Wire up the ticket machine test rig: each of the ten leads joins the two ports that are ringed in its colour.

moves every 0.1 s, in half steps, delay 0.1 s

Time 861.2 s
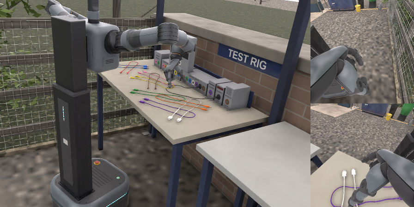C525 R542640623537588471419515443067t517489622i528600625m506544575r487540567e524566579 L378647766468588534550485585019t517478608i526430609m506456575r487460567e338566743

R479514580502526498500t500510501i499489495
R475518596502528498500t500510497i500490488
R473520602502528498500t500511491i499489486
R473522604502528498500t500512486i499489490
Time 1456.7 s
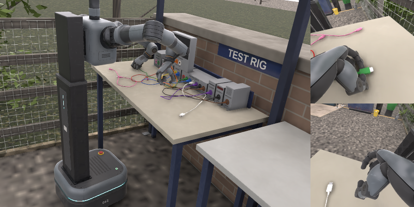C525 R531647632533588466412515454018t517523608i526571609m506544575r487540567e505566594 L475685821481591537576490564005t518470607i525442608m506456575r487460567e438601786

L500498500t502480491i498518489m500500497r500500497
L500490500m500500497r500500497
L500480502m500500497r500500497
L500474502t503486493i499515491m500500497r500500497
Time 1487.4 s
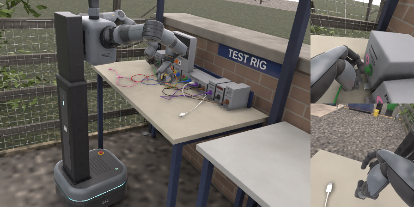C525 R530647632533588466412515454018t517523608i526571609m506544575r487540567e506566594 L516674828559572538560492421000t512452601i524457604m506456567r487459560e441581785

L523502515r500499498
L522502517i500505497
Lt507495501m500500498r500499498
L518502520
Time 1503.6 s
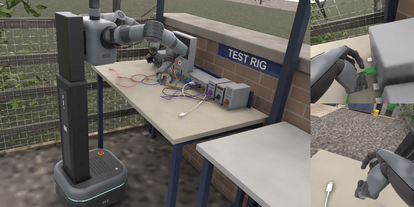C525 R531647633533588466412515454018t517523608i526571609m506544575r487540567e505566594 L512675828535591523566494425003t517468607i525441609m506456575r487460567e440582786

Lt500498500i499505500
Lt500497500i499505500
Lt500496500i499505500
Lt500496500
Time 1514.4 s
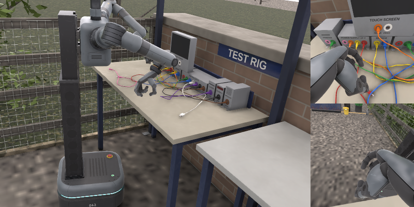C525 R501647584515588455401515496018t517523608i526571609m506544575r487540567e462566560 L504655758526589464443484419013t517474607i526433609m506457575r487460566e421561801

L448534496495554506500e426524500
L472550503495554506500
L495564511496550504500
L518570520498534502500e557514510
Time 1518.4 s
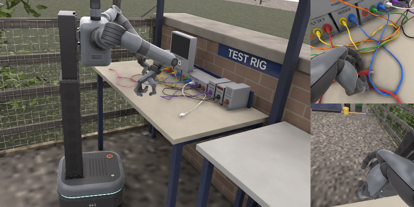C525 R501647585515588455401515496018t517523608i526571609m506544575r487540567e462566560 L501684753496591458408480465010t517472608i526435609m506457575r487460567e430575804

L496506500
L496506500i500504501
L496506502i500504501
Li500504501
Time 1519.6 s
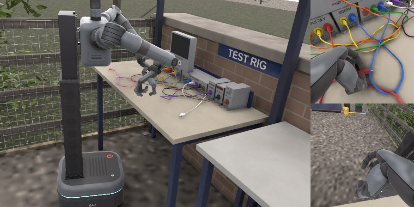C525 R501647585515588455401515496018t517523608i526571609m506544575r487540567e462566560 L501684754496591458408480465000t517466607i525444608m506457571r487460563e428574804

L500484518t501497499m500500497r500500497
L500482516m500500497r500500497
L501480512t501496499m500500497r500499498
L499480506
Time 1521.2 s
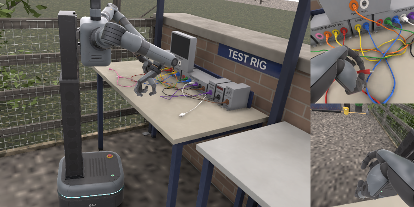C525 R501647585515588455401515496018t517523608i526571609m506544575r487540567e462566560 L503672750516588455427480435000t516466608i525445609m506455564r486457557e426573804

L517482458497444494500t502490495i499510494
L523482456496444498500t503488494i499511493
L525486454496444500500t503487494i499512493
L531488457496444500500
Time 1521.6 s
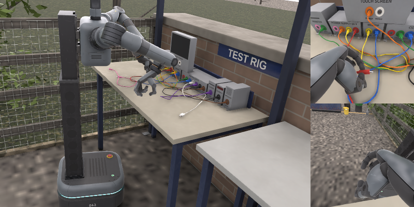C525 R501647585515588455401515496018t517523608i526571609m506544575r487540567e462566560 L508668741537586464460480411000t516465607i525445609m506456564r486457557e445579800

L534488462496444500500
L540488466496446502500
L546490469496446502500e578526446
L549492471494446499500
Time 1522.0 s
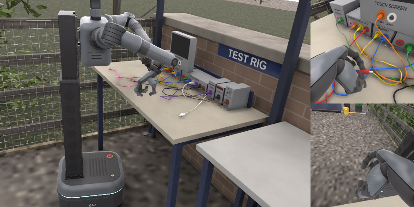C525 R501647585515588455401515496018t517523608i526571609m506544575r487540567e462566560 L517665733549585480500477403000t515465608i525445609m506456564r486457557e463586789

L555490472494448499500
L561494478492450501500
L568498483492452501500
L570500490492454501500
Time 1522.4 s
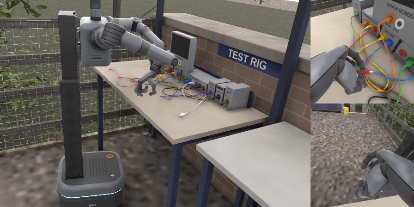C525 R501647585515588455401515496018t517523608i526571609m506544575r487540567e462566560 L530663728553585496538472412000t515465608i525445609m506456564r486457557e475592777

L571502496494454501500
L573506510494460503500
L576510522494468501500
L566522539496482500500
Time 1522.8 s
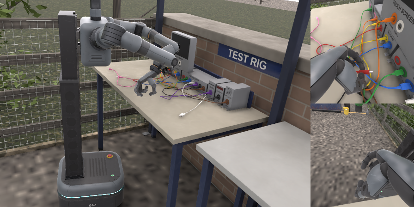C525 R501647585515588455401515496018t517523608i526571609m506544575r487540567e462566560 L545665729550586509565470430000t515465608i525445609m506456564r486457557e481597765

L551536550498494498500
L527542549
L506542541
L493534531t503489495i499511493
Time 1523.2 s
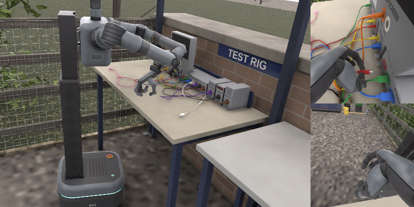C525 R501647585515588455401515496018t517523608i526571609m506544575r487540567e462566560 L554672738550586510569468434000t515465608i525445609m506456564r486457557e481600764

L490522521t503492497i499508496m500499499r500500499
L493512511t503494497i500506496
hold
hold
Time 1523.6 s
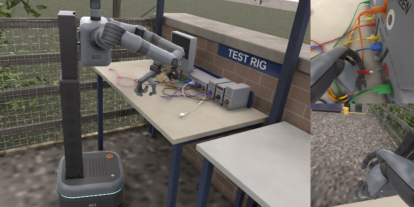C525 R501647585515588455401515496018t517523608i526571609m506544575r487540567e462566560 L553677742550586510568468434000t516465608i525445610m506455563r486457556e480601766

Lt502493497
hold
hold
L510500505502498500500
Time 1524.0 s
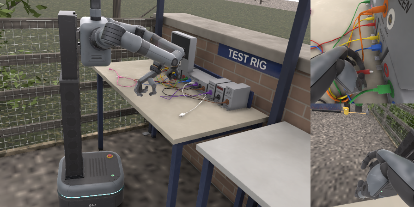C525 R501647585515588455401515496018t517523608i526571609m506544575r487540567e462566560 L553677742550586510568468434000t516466608i525445609m506455563r486457556e480601766

L519502510502496498500
L521502510502496498500
L519502512502498498500
L517500510502498498500
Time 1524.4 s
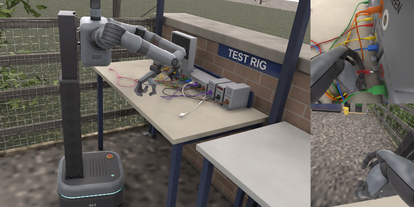C525 R501647585515588455401515496018t517523608i526571609m506544575r487540567e462566560 L557677744550585513570469435000t516465608i525445609m506455563r486457556e481602763

L515500510i499506497
L511504507
L510506505
L509508507t504493497i500508496m500500501r500500501
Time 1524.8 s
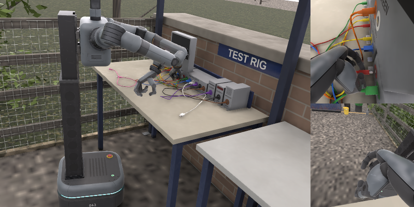C525 R501647585516588455401515496018t517523608i526571609m506544575r487540567e462566560 L559677745551585514570469435000t514465607i525445610m506455563r486457556e482602762

L511508507t504492497i499509495
Lt505491496i499510494
L511508505t506490496i499511494
L511504505t506489495i499511493
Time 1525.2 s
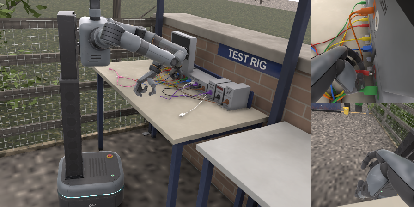C525 R501647584516588455401515496018t517523608i526571609m506544575r487540567e462566560 L559677746552585513569468435000t512464607i525445609m506455564r486457557e482602762

L510500503
L510498503i499512493
L510498503
L508500505
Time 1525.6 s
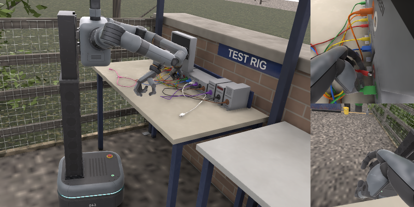C525 R501647585516588455401515496018t517523608i526571609m506544575r487540567e462566560 L560677746551585513569468435000t511463607i525446609m506455564r486457557e482601761

L507504507
L507508507
L510510505
L510508503
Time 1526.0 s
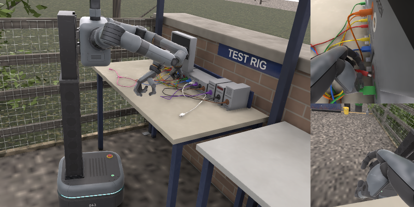C525 R501647584516588455401515496018t517523608i526571609m506544575r487540567e462566560 L560676746552585513569468435000t511463607i525446610m506455564r486457557e482601762

L512508503
L512506503
L511504505
hold
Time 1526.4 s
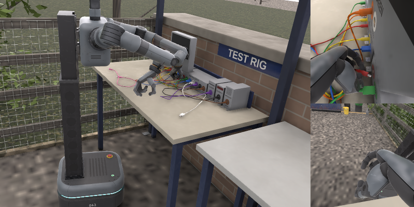C525 R501647585516588455401515496018t517523608i526571609m506544575r487540567e462566560 L560677746552585513569468435000t510462606i525446609m506455564r486457557e482602761

hold
L504504502
L498504498
L494506495
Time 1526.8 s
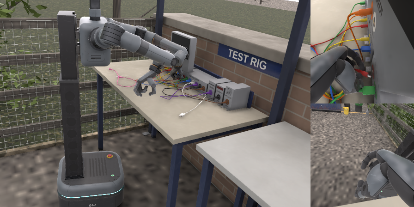C525 R501647585516588455401515496018t517523608i526571609m506544575r487540567e462566560 L560677746552585513569468435000t510462607i525446609m506455564r486457557e482601762

L491504493
L489502493
L490500495t506491497i499509495
Lt505494498i499507496m500500499r500500499
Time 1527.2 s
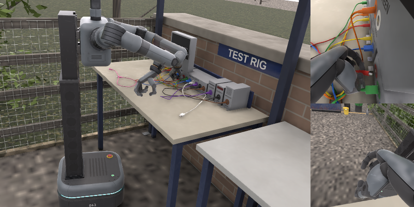C525 R501647585515588455401515496018t517523608i526571609m506544575r487540567e462566560 L558677745551585514570469435000t513464607i525446610m506455564r486457557e482602762

hold
hold
hold
hold
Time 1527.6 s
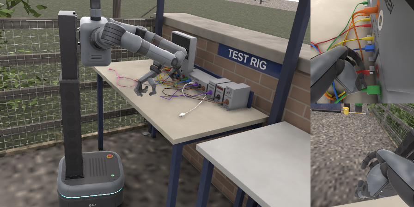C525 R501647585515588455401515496018t517523608i526571609m506544575r487540567e462566560 L558677745551585514570469436000t514465608i525446610m506455563r486457556e482602762

hold
L502506502498496498500
L502510504498492498500
L502510504498492500500
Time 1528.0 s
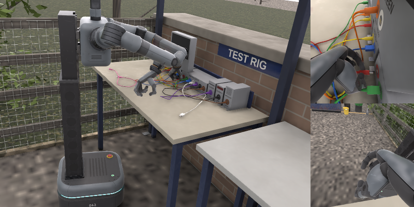C525 R501647585515588455401515496018t517523608i526571609m506544575r487540567e462566560 L558678745551585515571468437000t514465608i525446610m506455563r486457556e482602762

L504506504500494500500
L506506505
L508506505
L508506505t504492497
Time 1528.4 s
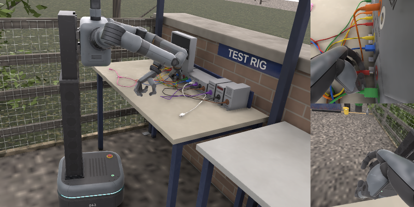C525 R501647585515588455401515496018t517523608i526571609m506544575r487540567e462566560 L559679746551585517573468440000t514465608i525446610m506455563r486457556e482603760

L508506505t504491496i499509495m500500501r500500501
Lt504490495i499510494
L506502499t504489495i499511493
L504498498t504488494i499512492
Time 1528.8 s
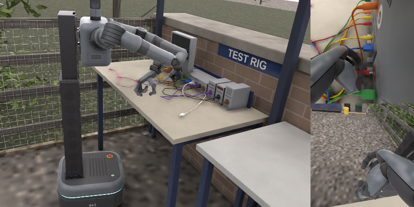C525 R501647585515588455401515496018t517523608i526571609m506544575r487540567e462566560 L559680747551584517573468440000t514465608i525445610m506455563r486457556e482603760

L504494496t505487494i499513492
L504492496
L504492496
L504496500
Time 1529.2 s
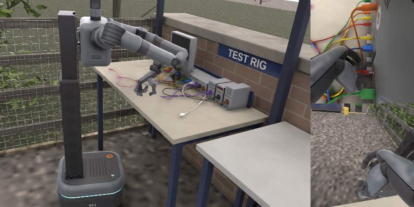C525 R501647585515588455401515496018t517523608i526571609m506544575r487540567e462566560 L560679747551585517573468440000t514464608i525445611m506455564r486457557e482603760

hold
L502504502
L504506500
hold
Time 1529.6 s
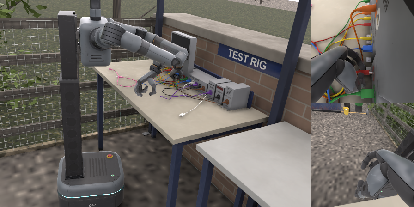C525 R501647585515588455401515496018t517523608i526571609m506544575r487540567e462566560 L560679747551584516573468440000t514464608i525445611m506455564r486457557e482603760

L506502499
hold
L506500501
hold
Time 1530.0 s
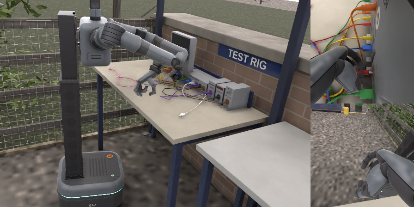C525 R501647585515588455401515496018t517523608i526571609m506544575r487540567e462566560 L560679747551585516573468440000t514463608i525445611m506455564r486457557e482603760

L506500501
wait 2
L506498503
L506496503
L506496501
L508498499
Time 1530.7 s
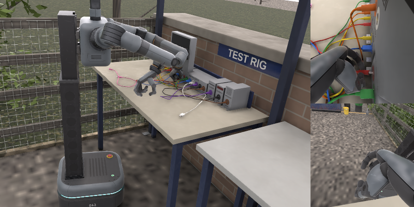C525 R501647585515588455401515496018t517523608i526571609m506544575r487540567e462566560 L560679747551585516573468440000t513463608i525445611m506455564r486457557e482603760

L508502499
L508506499
L508506501
L506506503500500500500
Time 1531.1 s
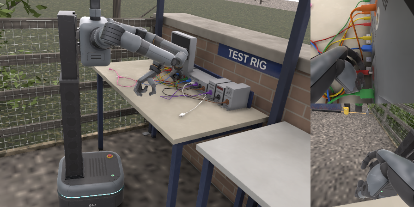C525 R501647585516588455401515496018t517523608i526571609m506544575r487540567e462566560 L560679747551584516573467440000t513463608i525445611m506455564r486457557e483603759

L506502503
L506498501
hold
L508498501
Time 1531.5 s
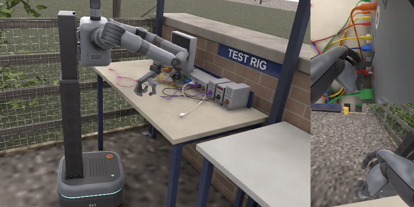C525 R501647585515588455401515496018t517523608i526571609m506544575r487540567e462566560 L560679747551584516573467440000t513463608i525445611m506455564r486457557e483603760

hold
hold
hold
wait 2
L502500498
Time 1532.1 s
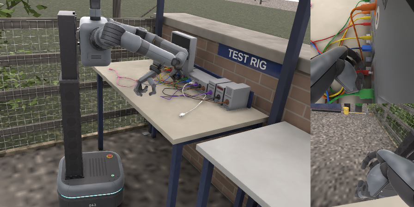C525 R501647585516588455401515496018t517523608i526571609m506544575r487540567e462566560 L560679747551584516573467440000t513463608i525445611m506455564r486457557e483603759

L496500496
L491500493
L487500491
L489500493t505490495i499512493
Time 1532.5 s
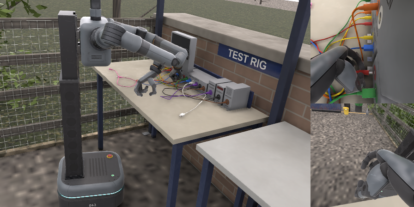C525 R501647585515588455401515496018t517523608i526571609m506544575r487540567e462566560 L559679746551584516573467440000t514463608i525445611m506455564r486457557e482603761

L492500497t504493497i499509495m500500499r500500499
Lt504494497i499508495
hold
hold
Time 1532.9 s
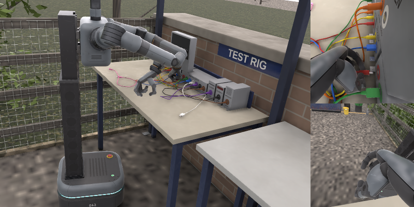C525 R501647585515588455401515496018t517523608i526571609m506544575r487540567e462566560 L558679745551584516573468440000t514464609i525445611m506455563r486457556e482603761

hold
hold
hold
L502492500500498498500
L506488499500494498500
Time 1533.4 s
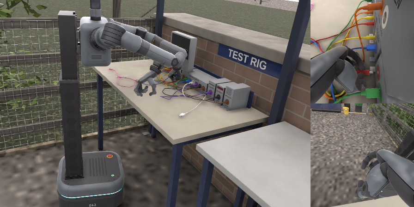C525 R501647585515588455401515496018t517523608i526571609m506544575r487540567e462566560 L558679745551584517573467440000t514465608i525445611m506455563r486457556e482603761

L506488499500494498500
L506492501500496500500
L508496503t504492496
L508502505t504491496i499509494m500500501r500500501
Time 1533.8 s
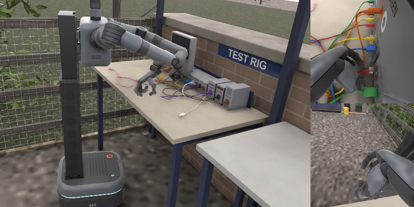C525 R501647585515588455401515496018t517523608i526571609m506544575r487540567e462566560 L559677745551584518575467443000t514464608i525445611m506455563r486457556e483602760

L510506505t505490496i499510494
L510508503t505489495i499511493
L508506501t505489494i499513492
L504502498t505488493
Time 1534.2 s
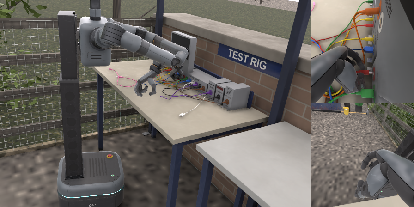C525 R501647585516588455401515496018t517523608i526571609m506544575r487540567e462566560 L560678747551584519575467443000t514463608i525445611m506455564r486457557e483602760

L504498496t505488494
L504494496
L505492494
L505492494
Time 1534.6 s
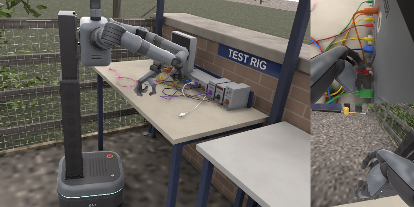C525 R501647585515588455401515496018t517523608i526571609m506544575r487540567e462566560 L560677747551584519575467443000t513463608i525445611m506455564r486457557e483602759

L502494496
L502498498
L504504500
L504506498
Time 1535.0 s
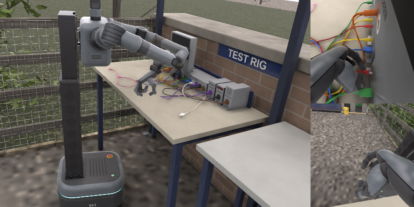C525 R501647585515588455401515496018t517523608i526571609m506544575r487540567e462566560 L560676747551584518575467443000t513463608i525445611m506455564r486457557e483602760

L506504497
L507504495502500500500
L506502497
hold
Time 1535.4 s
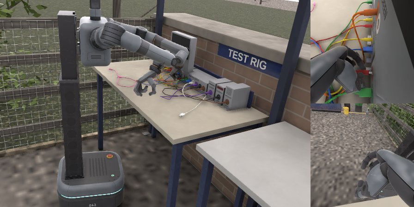C525 R501647585516588455401515496018t517523608i526571609m506544575r487540567e462566560 L560677747551584519575467443000t513463608i525445611m506455564r486457557e483602759

L506502499
hold
hold
hold
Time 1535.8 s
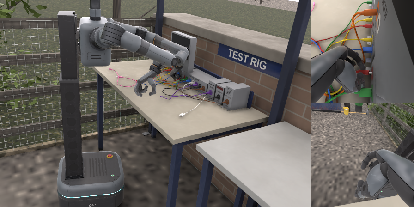C525 R501647585516588455401515496018t517523608i526571609m506544575r487540567e462566560 L561677747552584519575467443000t513463608i525445611m506455564r486457557e483602759

L502502496
L497502494
L493502491
L489502489
L491500489
